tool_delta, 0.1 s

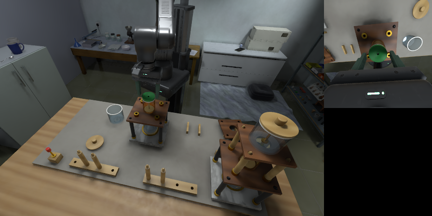R -52 386 514, 0 100 0, -98 0 21, 69. Base. Camera 655, 1 67 74, 100 -2 0

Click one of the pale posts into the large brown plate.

R513511484 B500500500
